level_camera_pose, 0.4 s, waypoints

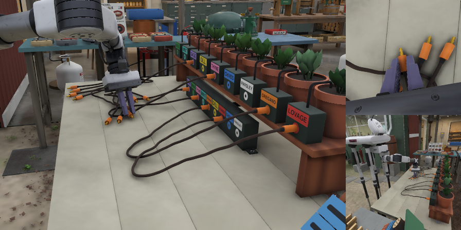R -140 366 989, 24 89 -39, -85 0 -53, 12. Base. Camera 388, 0 36 93, 100 0 0
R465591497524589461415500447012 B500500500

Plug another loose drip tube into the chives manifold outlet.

R466576496528589463421500439000
